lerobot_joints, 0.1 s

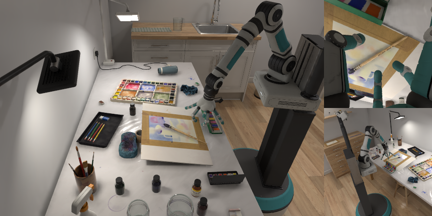R joints -34 31 114 -10 29 -27, 495 269 123, 14 -1 -99, 34 94 4, 69, tips 0 -51 147, 113 -36 129, 23 32 142, -22 30 140, -110 -36 132. Torso joints 691. Base. Camera 593 1360 891, 10 -83 -55, -99 -14 3
{"j1.pos": -34.1, "j2.pos": 31.1, "j3.pos": 113.6, "j4.pos": -10.3, "j5.pos": 29.1, "j6.pos": -27.3, "grip.pos": 44, "thumb_x.pos": 0.0, "thumb_y.pos": -50.9, "thumb_z.pos": 146.7, "index_x.pos": 112.9, "index_y.pos": -36.5, "index_z.pos": 128.9, "middle_x.pos": 23.1, "middle_y.pos": 31.7, "middle_z.pos": 141.6, "ring_x.pos": -22.0, "ring_y.pos": 30.0, "ring_z.pos": 139.5, "little_x.pos": -109.9, "little_y.pos": -35.8, "little_z.pos": 131.9, "t1.pos": 690.5, "forward.pos": 0.0, "left.pos": 0.0, "turn_left.pos": 0.0}

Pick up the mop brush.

{"j1.pos": -33.7, "j2.pos": 33.5, "j3.pos": 109.1, "j4.pos": -8.4, "j5.pos": 30.6, "j6.pos": -30.1, "grip.pos": 32, "thumb_x.pos": 0.0, "thumb_y.pos": -39.9, "thumb_z.pos": 141.7, "index_x.pos": 113.0, "index_y.pos": -36.4, "index_z.pos": 128.8, "middle_x.pos": 17.2, "middle_y.pos": 23.8, "middle_z.pos": 132.6, "ring_x.pos": -16.1, "ring_y.pos": 22.1, "ring_z.pos": 132.5, "little_x.pos": -112.3, "little_y.pos": -36.6, "little_z.pos": 129.5, "t1.pos": 690.5, "forward.pos": 0.1, "left.pos": 0.1, "turn_left.pos": 0.0}
